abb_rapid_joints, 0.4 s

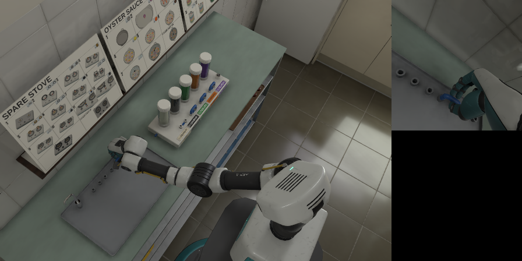R joints 45 -10 34 -19 -44 18, 669 -127 48, 0 0 -100, 100 -7 0, 12, tips 15 33 124, 24 59 126, 7 60 125, -10 40 66, -21 39 60. Torso joints 452. Base. Camera 113 361 1485, 20 -47 -86, -86 -51 8
MoveAbsJ [45.1,-10.4,34.2,-18.6,-44.0,18.0], vmax, fine, tool0;
g_MoveTo 11.9;
Set_thumb [14.9,32.5,124.5];
Set_index [23.9,58.7,125.8];
Set_middle [6.6,60.2,125.3];
Set_ring [-9.6,40.5,65.9];
Set_little [-21.4,38.9,59.6];
Set_torso [451.5];
Set_base [0.0,0.0,0.0];

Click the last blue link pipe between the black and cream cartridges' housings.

g_MoveTo 0.0;
Set_thumb [14.8,35.3,123.8];
Set_index [23.2,53.6,125.3];
Set_middle [6.6,56.9,124.5];
Set_ring [-9.7,39.7,65.3];
Set_little [-21.2,38.7,59.6];
Set_base [-0.1,0.0,0.0];
